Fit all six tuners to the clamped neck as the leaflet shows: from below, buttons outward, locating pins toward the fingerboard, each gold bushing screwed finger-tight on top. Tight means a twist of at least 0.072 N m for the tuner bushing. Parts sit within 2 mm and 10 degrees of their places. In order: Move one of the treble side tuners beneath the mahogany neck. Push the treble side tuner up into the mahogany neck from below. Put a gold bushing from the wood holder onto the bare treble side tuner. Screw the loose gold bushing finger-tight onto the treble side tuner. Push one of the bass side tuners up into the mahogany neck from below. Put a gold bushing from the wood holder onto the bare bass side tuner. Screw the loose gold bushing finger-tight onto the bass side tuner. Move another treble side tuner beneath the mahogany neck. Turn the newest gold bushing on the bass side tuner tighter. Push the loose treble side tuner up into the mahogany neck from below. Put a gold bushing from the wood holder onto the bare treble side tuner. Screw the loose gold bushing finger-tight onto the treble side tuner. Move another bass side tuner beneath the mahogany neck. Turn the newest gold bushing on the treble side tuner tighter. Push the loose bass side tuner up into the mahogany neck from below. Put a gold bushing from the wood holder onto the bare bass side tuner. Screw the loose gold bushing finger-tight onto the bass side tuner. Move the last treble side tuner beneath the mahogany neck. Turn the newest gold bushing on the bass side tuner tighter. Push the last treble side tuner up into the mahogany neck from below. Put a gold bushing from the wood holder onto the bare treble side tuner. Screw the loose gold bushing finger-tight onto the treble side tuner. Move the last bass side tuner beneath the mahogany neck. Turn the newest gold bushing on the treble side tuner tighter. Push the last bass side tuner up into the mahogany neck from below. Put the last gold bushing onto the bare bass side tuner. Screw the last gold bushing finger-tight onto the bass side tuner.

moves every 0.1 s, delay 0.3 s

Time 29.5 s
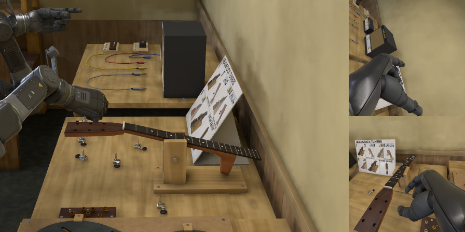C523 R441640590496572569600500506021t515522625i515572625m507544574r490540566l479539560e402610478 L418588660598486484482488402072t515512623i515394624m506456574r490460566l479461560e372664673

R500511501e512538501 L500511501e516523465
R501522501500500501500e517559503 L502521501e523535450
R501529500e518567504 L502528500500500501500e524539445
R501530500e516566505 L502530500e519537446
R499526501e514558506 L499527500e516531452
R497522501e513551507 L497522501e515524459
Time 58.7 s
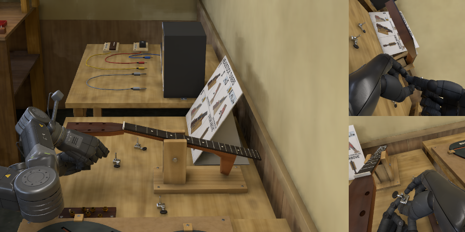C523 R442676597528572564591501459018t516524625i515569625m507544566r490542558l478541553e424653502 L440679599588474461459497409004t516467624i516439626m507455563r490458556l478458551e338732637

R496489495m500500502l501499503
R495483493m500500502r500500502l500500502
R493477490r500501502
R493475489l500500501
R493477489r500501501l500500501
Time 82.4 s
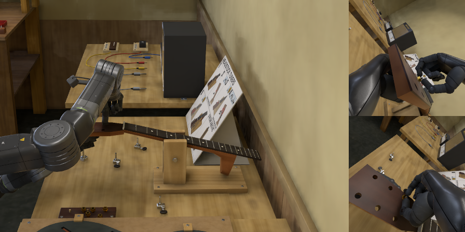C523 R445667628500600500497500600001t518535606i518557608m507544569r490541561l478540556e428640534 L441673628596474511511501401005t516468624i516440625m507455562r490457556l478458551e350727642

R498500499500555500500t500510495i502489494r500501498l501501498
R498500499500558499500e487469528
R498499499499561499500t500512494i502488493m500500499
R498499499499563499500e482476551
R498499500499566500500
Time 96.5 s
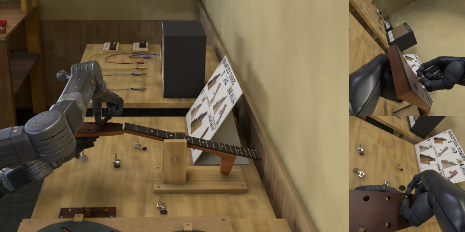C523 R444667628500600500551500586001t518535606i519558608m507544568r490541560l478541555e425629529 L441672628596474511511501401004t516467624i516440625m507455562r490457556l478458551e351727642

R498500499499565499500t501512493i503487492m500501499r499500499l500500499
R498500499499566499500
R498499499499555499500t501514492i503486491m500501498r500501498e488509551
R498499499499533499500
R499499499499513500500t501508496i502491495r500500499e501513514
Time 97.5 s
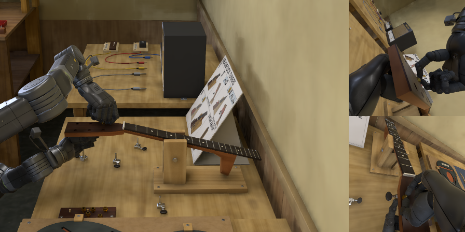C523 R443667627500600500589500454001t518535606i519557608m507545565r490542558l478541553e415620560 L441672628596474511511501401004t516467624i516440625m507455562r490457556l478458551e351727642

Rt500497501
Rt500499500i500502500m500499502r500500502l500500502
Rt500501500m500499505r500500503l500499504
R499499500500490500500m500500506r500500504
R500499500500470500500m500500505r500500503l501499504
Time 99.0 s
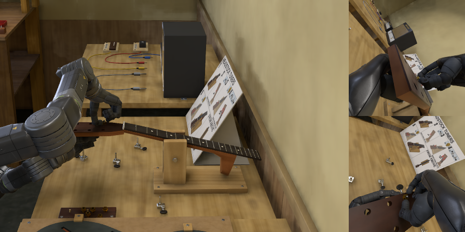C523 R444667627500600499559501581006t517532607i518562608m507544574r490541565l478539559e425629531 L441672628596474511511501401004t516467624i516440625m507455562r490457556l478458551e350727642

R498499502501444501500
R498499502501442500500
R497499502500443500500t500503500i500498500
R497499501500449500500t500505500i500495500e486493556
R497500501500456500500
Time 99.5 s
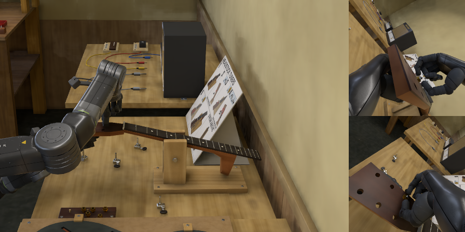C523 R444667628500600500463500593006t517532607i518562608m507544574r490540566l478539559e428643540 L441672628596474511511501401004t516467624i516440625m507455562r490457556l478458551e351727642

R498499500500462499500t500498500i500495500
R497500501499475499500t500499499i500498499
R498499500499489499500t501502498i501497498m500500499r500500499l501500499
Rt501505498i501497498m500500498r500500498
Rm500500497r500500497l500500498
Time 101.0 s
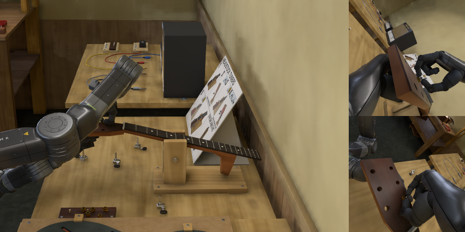C523 R444667629501600499439501579001t517534606i519557608m507544569r490541561l479540555e425642550 L441672628596474510511501401004t516467624i516440625m507455562r490457556l478458551e350727642

R499500498501536500500e500489471
R499500499500535500500t502511494i501488493m500500499r499501499l500501499
R499500499500536500500
R500500499500536500500t503512494i503487493m500500499r500501498l501500499
R500500498500536500500
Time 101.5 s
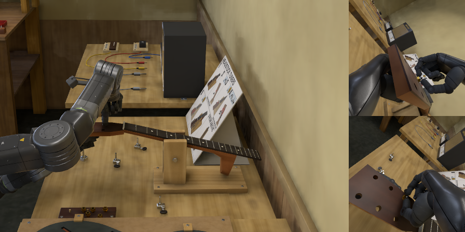C523 R444667628500600500494500600001t516535606i519558608m507544567r490541560l478540554e428639534 L441672628596474511511501401004t516467624i516440625m507455562r490457556l478458551e350727642

R499500498500536499500t504514493i503486492m500501499l500500499e493475499
R498500498500536499500
R497500499500536499500t504515492i503486491m500500498l500501499
R497500500500535500500
R497500500500536500500t505515491i503485490r500501499
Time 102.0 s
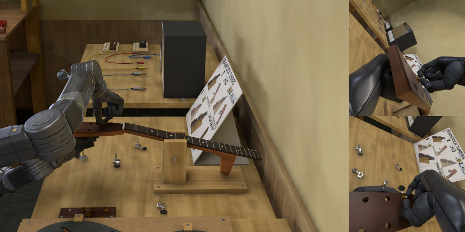C523 R445667628500600500551500586001t515535607i518557608m507545565r490542558l478541553e425630529 L441672628596474511511501401004t516467624i516440625m507455562r490457556l478458551e350727642

R497500501500536500500e491482524 Li503517494
R496500501499536500500t506516491i503485490m500501499r499500499l500500499
R496500501499536499500
R496500501500534499500
R497500502500523499500
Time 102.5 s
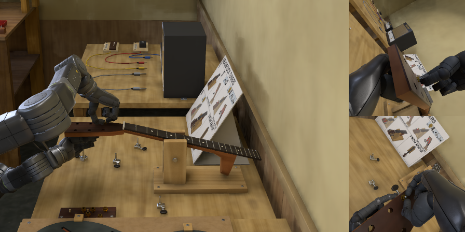C523 R445667627500600500593500538000t514535606i519557607m507545563r490543557l478542552e421619537 L441672628596474511511501401004t516467624i516440625m507455562r490457556l478458551e350727642

R497500503
hold
R498499504500500500500
Rt507516491r500501499
Rt504509495i501492495 Lt503491497i502510497
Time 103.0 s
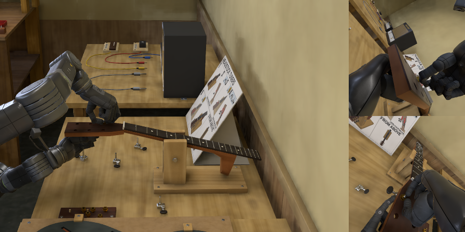C523 R444667626501600500600499506000t514536606i519555607m507545563r489543557l478542551e418617545 L441672628596474511511501401004t516467624i516439626m507455562r490457556l478458551e350727642

Rt500501500i500499500r500499500 L499499501t500499500i500501500
Rt500499500i500501500r500499501 Lt500501500i500499500
R498500505499500500500t500498500i500502500 L499500501t501502500i500499500
Rt501497500i500502499e497497504 L500501501t501502500i500498500
Rt501497501i500503500 L500502501t501502500i500497500
R498497500t502492501i499509500m500499504r500500502l500499501 L497503500t500504500i499495500m500500502r500501502l500501501
R498492500t503491500m500498507r500497503l501497503 L493504499t500505500m500501507r500502506l501502505
R498486499t502495499m500498507r500498506l501498505 L488508498t500503500m500501505r500501504l500501503
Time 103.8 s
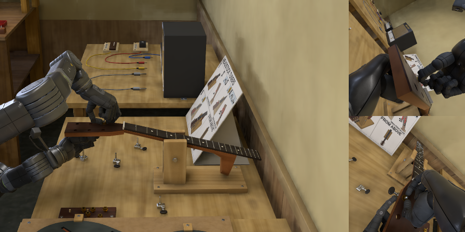C523 R444667627500600500600500506003t514534606i519558607m507545563r490542557l478542551e418616546 L441673628596474511511501401008t515470624i516437626m507455562r490457556l478458551e350727642

R499481500t501500499m499500506r500500504l501499503 L485508498t500501500m499500507r500503504l501501505
R499480500m499500504r500500503l500500502 L484508499r500502504l501501504
R499483500r500500502l500500502 L487506499m500500505
R499488499m500500502r500500502 L490504499m500500502l500500502
R500493499r500500502l501500502 Lm500500502r500499501l500500501
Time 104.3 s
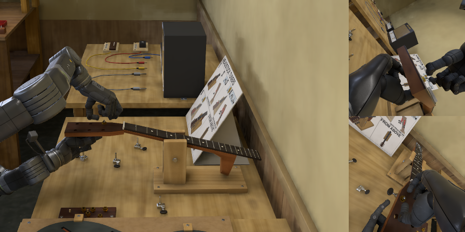C523 R444663627500600500600500506014t517525606i518567607m507543571r490540562l479539556e417614546 L438676628596474511511501401015t516474624i515432626m507457569r490459561l478460555e347729643

Rt501500500r500500502l501500502 Lr500499501
hold
Rl500500501 Lr500500501
L499499500
hold
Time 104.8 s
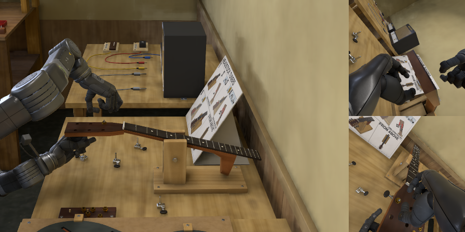C523 R444658627500600500600500506013t517526606i518567607m506543574r490540566l479539559e416613546 L434678627596474511511501401015t515474624i515432626m506457574r490460565l479460559e343730643

hold
L499499499
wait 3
Rt500500501i500501502
Rt500495508i498508510
Rt501482516i497522517
Rt501470516i498528514
Rt501470508i500527504
Rt498481501i501515499
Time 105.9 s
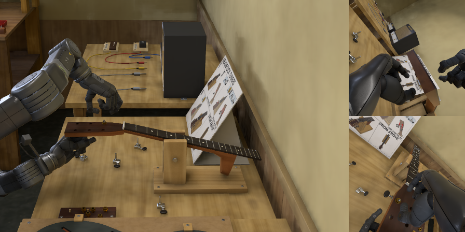C523 R444658627500600500600500506026t518520616i515578619m506543574r490540566l479539559e416613546 L434678627596474511511501401015t515474624i515432626m506457574r490460566l479461559e343730643

Rt497492499i501507499
Rt497496499i500502500
hold
hold
R502496495502500500500t500505501i500496501
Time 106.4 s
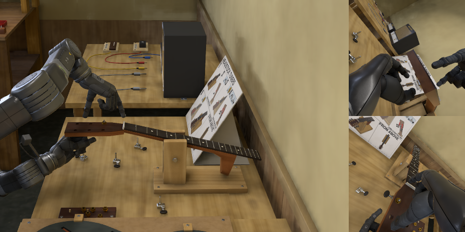C523 R444658627500600500600500506070t516489624i515606624m506543574r490540566l479539559e416613546 L434678627596474511511501401015t515474624i515432626m506457574r490460566l479461559e343730643

R507494489504500500500t500511501i500491501
R516492478507499500500t500512501i500488501
R523494470509499501500t500513500i500490499e509507458
R530500462512499501500t500512500i500490499e510512449
R534510459513500501500t500513500i500488500e509519443
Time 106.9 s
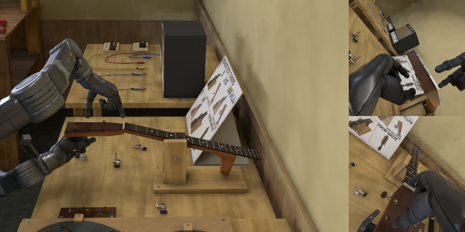C523 R447657624500600504600499506056t516498624i515594626m506543574r490540566l479539559e417613540 L434678627596474511511501401015t515474624i515432626m506457574r490460566l479461559e343730643

R534524460513500501500t500513500i500486500
R533535464512499501500t500511500i500487500
R530544469511499500500t500508500i500495500
R528547471510500500500t500501500i500497500
R527549473510501500500t500502500e500535467
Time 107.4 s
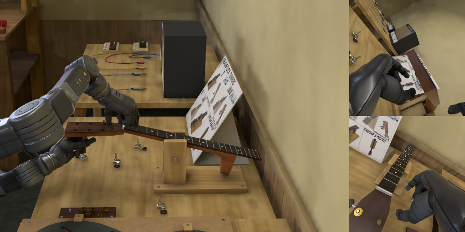C523 R463664606498597524600500507027t515517624i515575625m506543574r490540566l479539559e422624515 L434678627596474511511501401015t515474624i515432626m506457574r490460566l479461559e343730643

R527548474510500500500i500497500e498533471
R528548473510500500500t500507499i500492499m500500498r500500498l500500499e496534472
R529546472510500501500t500501500i500499500m500501500r501500500l501500500e496534477
R528540473510501501500m500500501r500500501e495528481
R525534476510501500500m500500501r500500501l500500501
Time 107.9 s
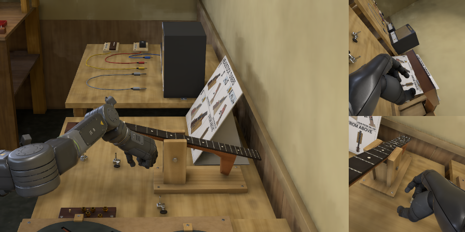C523 R476686595497592539600500508021t516521624i516571625m506543574r490540566l479539559e423638502 L434678627596474511511501401015t515474624i515432626m506457574r490460566l479461559e343730643

R518523483507501500500
R512515488505500500500
R505505496
hold
hold
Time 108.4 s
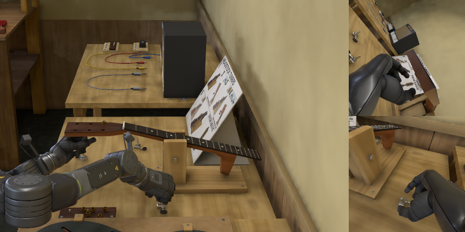C523 R488703584496585552600500507020t515522624i516571625m506543574r490540566l478539560e421651493 L434678627596474511511501401015t515474624i515432626m506457574r490460566l479461559e343730643

hold
hold
R499499500
hold
R500499501
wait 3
R498501501
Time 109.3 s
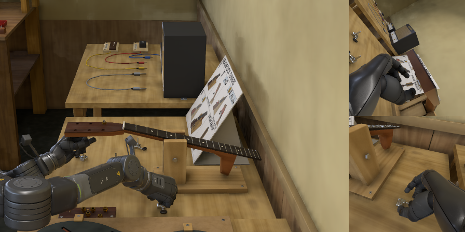C523 R489704583496585553600500507020t515522624i516571625m506543574r490540566l478539560e420653492 L434678627596474511511501401015t515474624i515432626m506457574r490460566l479461559e343730643

R498504502
R498508504
R499511506
R498513506
R498513506
R498509505
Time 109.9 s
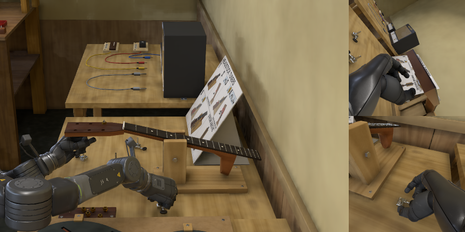C523 R489706584496585553600500507020t515522624i516571625m506543574r490540566l478539560e421653493 L434678627596474511511501401015t515474624i515432626m506457574r490460566l479461559e343730643

R499506503t500504500i500498500
R499503502t500506500i500496500
Ri499496500
Rt499505500i499496500
Rt499505500i500496500
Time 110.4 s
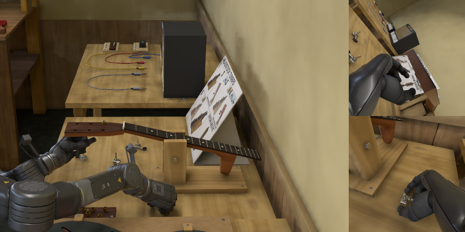C523 R489712586496585553600500507019t515523624i516570625m506543574r490540566l478539560e422656495 L434678627596474511511501401015t515474624i515432626m506457574r490460566l479461559e343730643

Rt499505500i500495500
Rt499501500i500499500
Rt500506498i501494498m500500499r500500499l501500499
Rt500512496i502489496m500500497r500500497l501500497
Rt500516495i502486496
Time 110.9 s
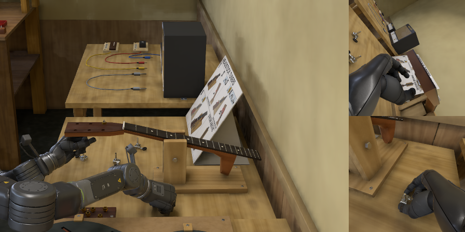C523 R489712586496585553600500507011t516528625i515566626m506543574r490540566l478539560e422657495 L434678627596474511511501401015t515474624i515432626m506457574r490460566l479461559e343730643

Rm500500497r500500497l501500497
Rt500514496m500500497r500500497l501500497
R499499500500501500500m500500497r500500497
Rm500500497r500500497l500500498
hold
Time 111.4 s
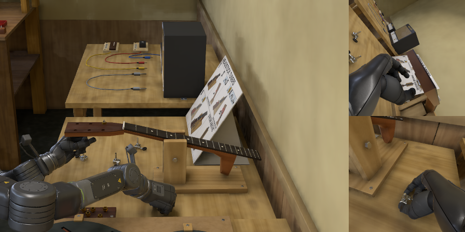C523 R489712586496585553600500507009t516529624i516564625m506544570r490540562l479539556e422657495 L434678627596474511511501401015t515474624i515432626m506457574r490460566l479461559e343730643

Rt500513497i501489497m500500497r500501497l500501498
Rt500514496i502487496m500500497
Rt500513497i501489497m500500497
Rt500514496i502487496m500501498r499501499l500501499
R498497501t500513496i502488496
R496493501t500514496i502487496m500501499r500501499
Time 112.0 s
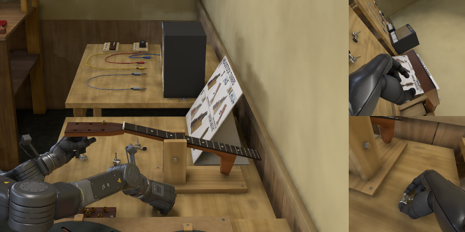C523 R489712586496585553600500506009t516530624i515564625m506544565r490541558l479540552e422657495 L434678627596474511511501401015t515474624i515432626m506457574r490460566l479461559e343730643

R489484503500502499500t500512497i501489497r500501499l500501499
R480476506500505499500t500507498i500493498e497489494 L498499500
R467468509500509499500t501506499i501495499m500500501e497486494 L497500496500503499500
R457464512500513500500i501494499r500500501l500500501e498484496 L496503491500506500500
R449462514500515500500t500507498i501492498e500485501 L494506483500512500500
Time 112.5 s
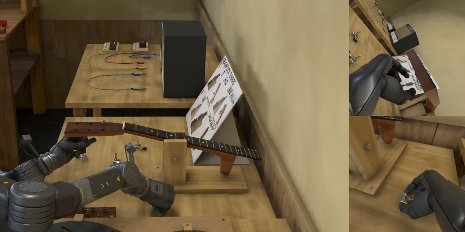C523 R488710586497585553600500505010t516530624i515565625m506545563r490542557l478541551e421656494 L434678627596474511511501401015t515474624i515432626m506457574r490460566l479461559e343730643

R444460515500516500500t500509497i501491497r500501500e503482509 L492508475499516500500
R442459515500516500500t501510497i502489497e506480517 L491508468499521500500
R443460515499516501500t501512497i502488497m500500499l500500499e508476524 L493506464499524500500e492500516
R447464514499515501500t501513496i502487496r500500499e509475530 L498503466500524500500e498497517
R454468513499513501500t501514496e508475532 L502499471500521500500e503495515
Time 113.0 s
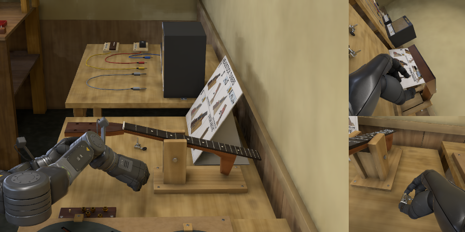C523 R465691592511584553598499482010t516530624i515565625m507545564r490543557l478542552e421646494 L432681618596474495495501400015t515474624i515432626m506457574r490460566l479461559e339732646

R466478510500510501500e506481526 L504497480500515500500e506496510
R477485507500506501500i502487496 L505494487500510500500
R488492503 L504496494500505500500
R495496501499501500500t501509498i501491498
Rt501505499i501495499 L499499500500501500500
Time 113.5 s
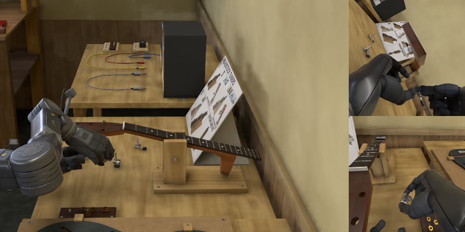C523 R445677597521584549592500462010t516530624i515565625m507545563r490543556l478542551e424638505 L432681604590474465464500407015t515474624i515432626m506457574r490460566l479461559e339730651

Rm500500501r500500501l501500501
Rm500500502
L499499501
hold
L500499502
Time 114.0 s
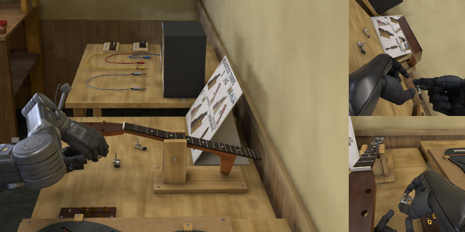C523 R443676597522585548591499459011t516529624i515565625m507545563r490543556l478542551e424636508 L433681602588474461459500409015t515474624i515432626m506457574r490460566l479461559e340730652

hold
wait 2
L501498499t499499500i500501499
L504497498501500499500
L508496496i500501500
L510496496502501499500
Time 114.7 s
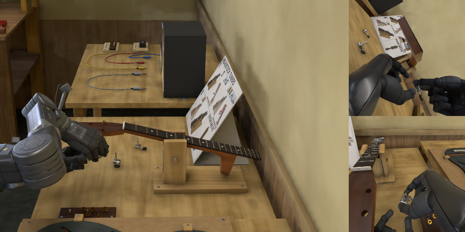C523 R443676597522585548591500459011t516529624i515565625m507545564r490543557l478542552e424636508 L433681602588474461459500409015t515474624i515432626m506457574r490460566l479461559e340730653

L511496495502501499500
L511496495
L509496496501500499500
L506497497501500499500
hold
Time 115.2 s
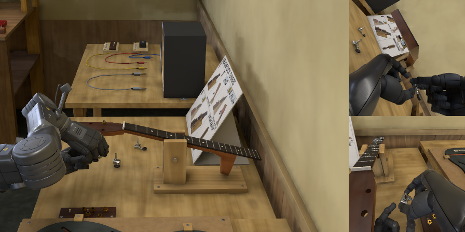C523 R443676597522585548591500459011t516529624i515565625m507545564r490543557l478542552e424636508 L437680601588474459459503409014t515474624i515433626m506457574r490460566l479461559e344729652

hold
hold
Lt500496501i500506500
hold
Lt500495500i500507500
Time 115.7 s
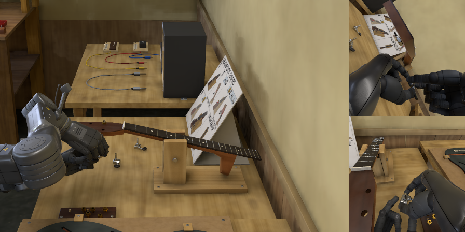C523 R443676597522585548591500459011t516529624i515565625m507545564r490543557l478542552e424636508 L440679599587473459459504409014t515473624i515433626m506457574r490460566l479461559e346728650

Lt500494500i501507500
Lt500494499i500502499
Lt501493498i502508497r500500499
Lt502486495i503515494m500500497r500500497l500500498
Lt502481493i503521492
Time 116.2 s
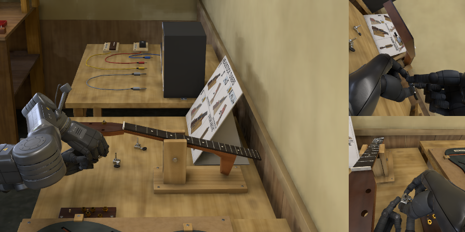C523 R443676597522585548591500459011t516529624i515565625m507545564r490543557l478542552e424636508 L440679599587473459459504409006t515469625i515439626m506457574r490460566l479461559e346728650

Lm500500497r500500497l501500497
Lm500500497r500500497
Lm500500497r500500497l501499498
Lm500500497r500500497l500500498
hold
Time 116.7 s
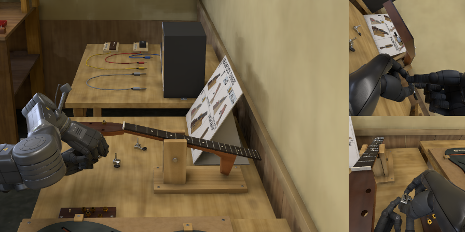C523 R443676597522585548591500459011t516529624i515565625m507545564r490543557l478542552e424636508 L440679599587473459459504409004t515467624i515440625m506456571r490460563l479460557e346728650

Lm500500497r500499497l500500498
Rt500503499i500497499
Rt500501500i500499500 Lm500500497l500499498
Rt500499500i500501500
Rt500498500i500502500 Lm500499498r499499499l500499498
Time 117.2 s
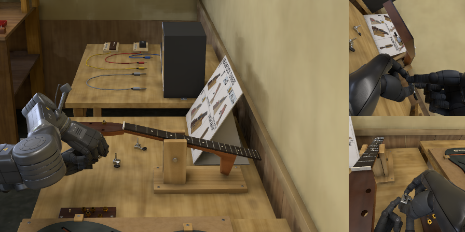C523 R443676597522585548591500459011t516529624i515565625m507545564r490543557l478542552e424636508 L440679599587473459459504409004t515467624i515440625m506456567r490460559l479460554e346728650

Rt500498500i500502500
Rt500497500i500503500
Rt500495500i500504500m500499504r500499502l500499501 Lm500500499r500499499l500499500
Rm500499506r500500504l500500503
R498498500m500499507r500500504l500498505
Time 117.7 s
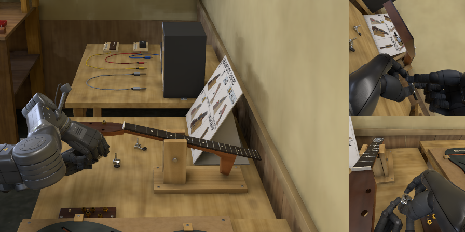C523 R443676597522585548591500459015t516526624i515568625m507545565r490543557l478542552e424636508 L440679599587473459458504409005t515468624i515440625m506455564r490458557l478459551e346728650

R498496500t499499500m500500505r500500504l500499503
R497491498
R496485496m500500502r500500502l500500502
R495478493r500500502
R495474491
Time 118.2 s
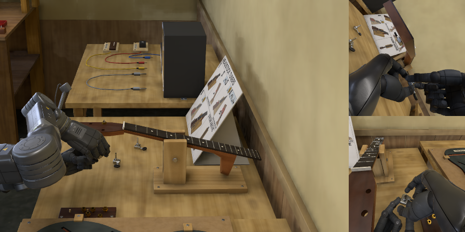C523 R443675597522585548591500459020t515522624i515571625m507543573r490542562l478540556e424636508 L440679599587473459458504409005t515468624i515440625m507455563r490458556l478458551e346728650

R495474491r500499501l501500501
R495477493l501500501
R496483496r500499501
Rl500499501
Rr500499501
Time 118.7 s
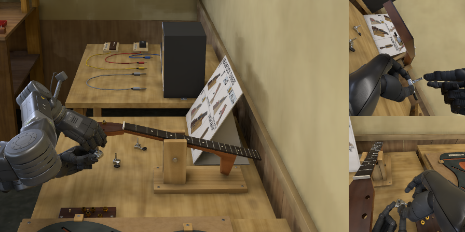C523 R441664593522585548591500459021t515522624i515571625m507543574r490541565l479540559e422631504 L440679599587473459458504409005t515468624i515440625m507455563r490458556l478458551e346728650

R499499500
hold
L499498500
hold
L499498500
L499498500
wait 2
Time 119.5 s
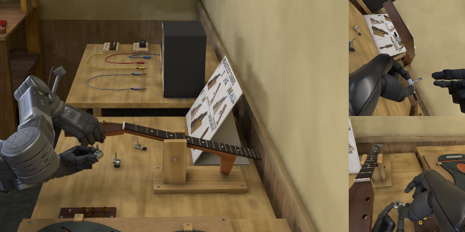C523 R440662592522585548591500459021t515522624i515571625m507543574r490540566l479539560e421630503 L440679599587474459459504409005t515468624i515440625m507455563r490458556l478458551e346728650

hold
Rt500499500i500502500
Rt500492501i499510501
Rt500480501i499522501
Rt500472499i500525499
Rt500475497i501522497
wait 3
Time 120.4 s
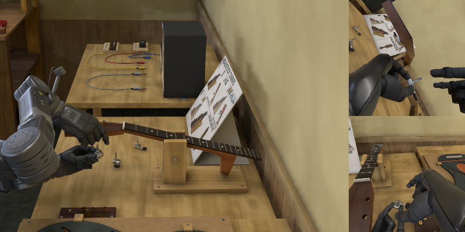C523 R440662592522585548591500459057t515498625i515597626m507543574r490540566l479539560e421630503 L440678599587473459459504409005t515468624i515440625m507455563r490458556l478458551e346728650

hold
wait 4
R499500500500496500500t500509502i500492502e497499494 L498500504500497500500t503481494i503519493r500499500
R500503499499492501500t500514502i500486502 L498503509499492500500
R502506497497485501500t500515499i499484497 L499506518499485501500e499503488
R503510496496478501500t500512493i500489493 L500508524498479502500e501503482
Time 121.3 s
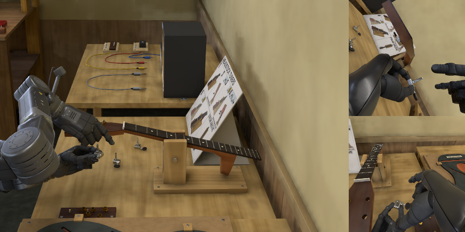C523 R440662592521585549592500461068t515490623i515603624m507543574r490540566l479539560e421630502 L440679599588474460459504409005t515468624i515440625m507455563r490457556l478458551e346728650

R504513495495471501500t500511487i500490486 L501507528498476502500
R505515495495467500500t501510485i501490486 L501504528497476501500
R505516495494466500500t501510489i501490490 L500501522498480501500e508498484
R505516496494465499500t501513494i501490496 L500498516498486501500e511496491
R504516496494464498500t501510498i501490499 L500497509499493500500e508496497
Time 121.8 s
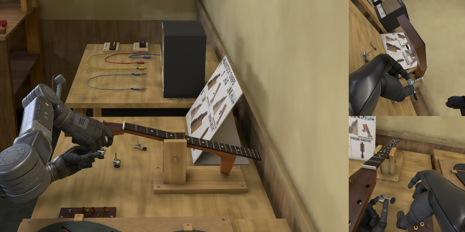C523 R441667590504588547600500492036t515511615i515581614m507543574r490540566l479539560e418635493 L441682610596475487487501401005t515467624i515440626m507455563r490457556l478458551e346729644

R504516496494465497500t501509499i500495500 Le503498499
R504516496495465497500i501496500
R503516496495465496500t499496499i500498499
R503516496495464495500t500496500i500498500
R503517496496464494500t500501500
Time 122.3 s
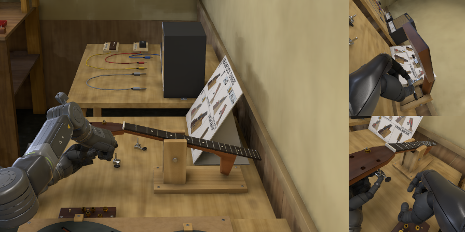C523 R443676587480593531584500554013t517528606i517567608m507543574r490540566l479539560e414645483 L441682616597475503503500400005t515467624i515440626m507455563r490457556l478458551e349728640

R502517497496464494500t501503501
R502517496497464494500t501504500e509511513
R502516496498464494500t500502499i500497499e509510514
R502516496498464494500t500501500i500499500
R501516496499464493500t500501500i500498500
